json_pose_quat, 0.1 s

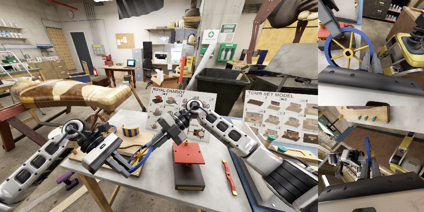R 380 97 179, -53 67 -52, -16 -68 -72, 7. L 295 151 153, -18 -85 -50, -98 21 0, 7. Base. Camera 129 18 489, 86 17 -49, 20 -98 0
{"right": {"position": [0.380, 0.097, 0.179], "rotation": [0.401, -0.870, -0.041, 0.286], "gripper": 0.007}, "left": {"position": [0.295, 0.151, 0.153], "rotation": [0.388, 0.545, -0.673, 0.315], "gripper": 0.007}, "base": [0.000, 0.000, 0.000]}

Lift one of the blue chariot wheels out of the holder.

{"right": {"gripper": 0.000}, "left": {"gripper": 0.024}}
